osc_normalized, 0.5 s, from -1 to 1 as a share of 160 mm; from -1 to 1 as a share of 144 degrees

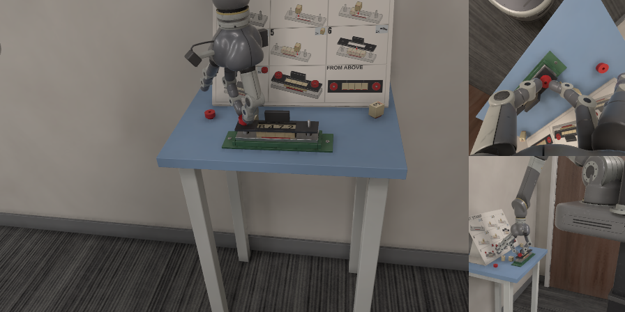R 543 -160 78, 0 1 -100, 62 78 1, 12, tips 0 -21 176, 30 126 156, 0 14 175, -30 126 156. Base. Camera -114 -489 477, 72 40 -57, 42 -90 -11

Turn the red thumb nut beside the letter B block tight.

[0.003, 0.000, -0.003, 0.001, 0.000, -0.431, 1.00, 0.000, 0.000, 0.000, 0.000, 0.000, 0.000, 0.000, 0.000, 0.000, 0.000, 0.000, 0.000, 0.000, 0.000, 0.000]
